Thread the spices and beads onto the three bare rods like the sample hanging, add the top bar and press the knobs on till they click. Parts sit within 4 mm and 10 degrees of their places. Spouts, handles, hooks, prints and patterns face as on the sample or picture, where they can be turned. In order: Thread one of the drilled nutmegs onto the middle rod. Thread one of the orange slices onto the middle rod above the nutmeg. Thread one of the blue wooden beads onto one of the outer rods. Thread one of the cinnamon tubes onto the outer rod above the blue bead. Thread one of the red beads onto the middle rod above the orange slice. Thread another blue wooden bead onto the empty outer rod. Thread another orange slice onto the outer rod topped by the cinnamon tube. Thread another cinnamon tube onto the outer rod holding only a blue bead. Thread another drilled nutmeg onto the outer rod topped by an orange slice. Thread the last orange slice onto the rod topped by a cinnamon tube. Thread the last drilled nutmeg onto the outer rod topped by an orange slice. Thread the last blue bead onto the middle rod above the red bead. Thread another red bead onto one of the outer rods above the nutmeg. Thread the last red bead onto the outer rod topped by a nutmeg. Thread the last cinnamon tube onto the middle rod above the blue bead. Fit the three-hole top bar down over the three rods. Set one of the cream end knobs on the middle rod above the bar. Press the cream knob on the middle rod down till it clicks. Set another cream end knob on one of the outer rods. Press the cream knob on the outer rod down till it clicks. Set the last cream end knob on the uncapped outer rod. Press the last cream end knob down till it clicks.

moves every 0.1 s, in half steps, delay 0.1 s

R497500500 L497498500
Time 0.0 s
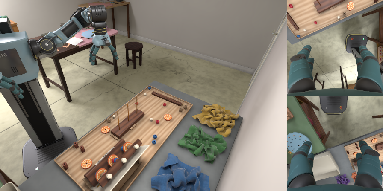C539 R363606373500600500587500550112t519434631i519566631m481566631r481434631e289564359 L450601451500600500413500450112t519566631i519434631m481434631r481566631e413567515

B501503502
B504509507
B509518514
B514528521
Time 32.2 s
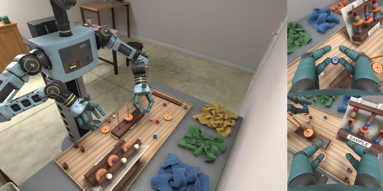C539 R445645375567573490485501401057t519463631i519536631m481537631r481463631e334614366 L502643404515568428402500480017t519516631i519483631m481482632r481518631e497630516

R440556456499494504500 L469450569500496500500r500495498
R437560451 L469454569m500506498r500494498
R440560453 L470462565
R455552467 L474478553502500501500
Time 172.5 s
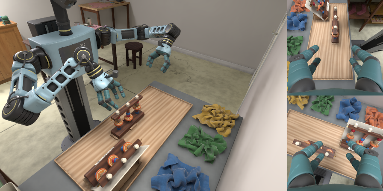C539 R472615382549586485470500405060t519462631i519538631m481538631r481462631e388610361 L520616457460575447421500561079t519548631i519452631m481452631r481547631e500598546

R497498500
hold
hold
hold
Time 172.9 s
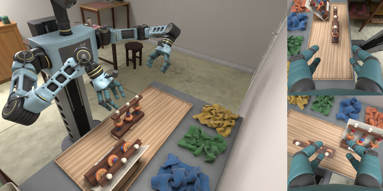C539 R472615382549586485470500405060t519462631i519538631m481538631r481462631e388610361 L520616457460575447421500561079t519548631i519452631m481452631r481547631e500598546

hold
hold
hold
hold
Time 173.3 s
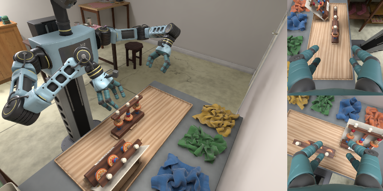C539 R472615382549586485470500405060t519462631i519538631m481538631r481462631e388610361 L520616457460575447421500561079t519548631i519452631m481452631r481547631e500598546

done
